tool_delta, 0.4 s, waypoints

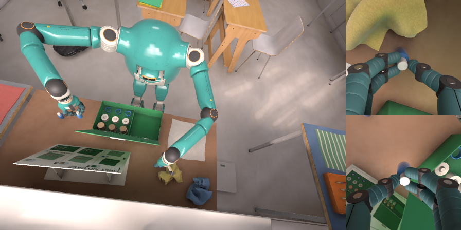R -363 844 380, -1 100 1, 79 0 61, 5, tips 0 -12 145, 12 10 146, -12 9 146. L 112 971 145, -10 99 -4, -91 -11 -40, 9, tips 0 15 145, 12 -12 147, -12 -12 147. Base. Camera 1028, 17 89 43, 98 -18 0

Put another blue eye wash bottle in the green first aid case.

R500500500500500500495t500508497i500495498m500489495 L500500500500500500491t500493497i500506497m500506498 B500500500
